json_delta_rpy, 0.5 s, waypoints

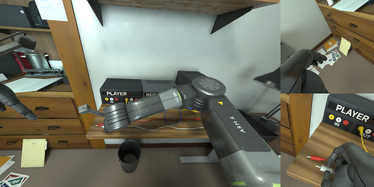R 504 3 18, 9 34 -94, 95 -30 -1, 0, tips 17 36 106, 20 57 108, 7 45 63, -10 42 57, -22 42 51. L 468 227 204, 15 -9 -98, -50 -86 0, 96, tips 15 12 123, 21 -106 124, 4 -106 125, -13 -107 122, -28 -104 102. Base. Head -20 22. Camera 167 -31 406, 80 -32 -51, -33 -94 6

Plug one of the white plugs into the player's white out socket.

{"right": {"position": {"x": 24.4, "y": -41.3, "z": 28.1}, "rotation": {"roll": 3.4, "pitch": 5.5, "yaw": -17.4}, "thumb": {"thumb_x": 1.8, "thumb_y": 6.3, "thumb_z": -3.3}, "index": {"index_x": 0.2, "index_y": -6.3, "index_z": -3.3}, "middle": {"middle_x": 0.0, "middle_y": 0.1, "middle_z": -0.1}, "ring": {"ring_x": -1.0, "ring_y": 0.7, "ring_z": -0.8}, "little": {"little_x": 0.3, "little_y": 0.0, "little_z": -0.1}}, "left": {"position": {"x": -0.1, "y": 0.0, "z": -0.1}, "rotation": {"roll": 0.1, "pitch": -0.1, "yaw": 0.0}, "middle": {"middle_x": 0.0, "middle_y": 0.1, "middle_z": 0.0}}, "base": {"forward": 0.1, "left": -0.1, "turn_left": 0.0}}
